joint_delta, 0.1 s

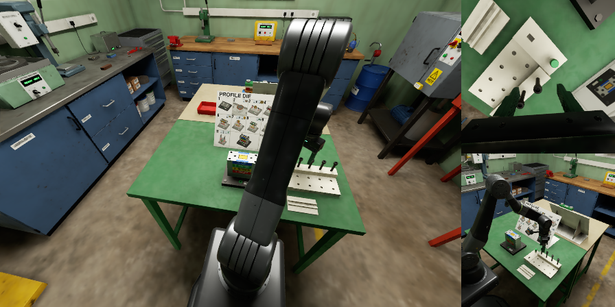R joints 16 38 87 0 55 -158, 514 -201 973, 0 0 -100, 62 78 0, 68. Torso joints 493. Base. Camera -88 14 1538, 70 13 -70, 18 -98 0

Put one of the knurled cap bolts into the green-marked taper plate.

R500507504500489502460
